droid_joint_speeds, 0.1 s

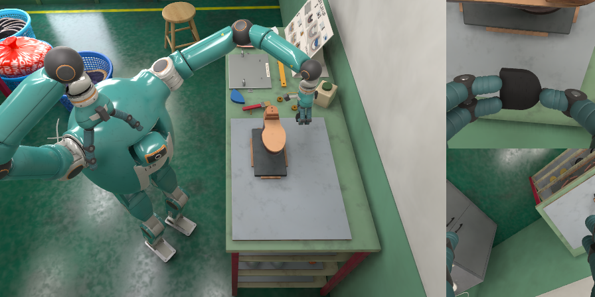R joints -13 147 84 86 -39 115 150, 256 -178 572, 19 1 -98, 0 100 1, 126, tips 0 -75 146, 12 74 147, -12 74 147. L joints 110 82 -105 75 -67 83 138, 508 457 234, 3 -1 -100, -60 80 -2, 34, tips 0 26 130, 12 -25 131, -12 -25 131. Torso joints 482. Base. Camera 771 -411 1225, -35 46 -81, 82 58 -2

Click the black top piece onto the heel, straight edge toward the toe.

[0.00, 0.00, 0.00, 0.00, 0.00, 0.00, 0.00, 0.00, 0.000, 0.000, 0.000, 0.000, 0.000, 0.000, 0.000, 0.000, 0.000, 0.33, 0.57, 0.09, 0.91, -0.11, 0.24, 0.45, 0.85, 0.000, 0.000, 0.000, 0.000, 0.000, 0.000, 0.000, 0.000, 0.000, 0.000, 0.000, 0.000, 0.00]
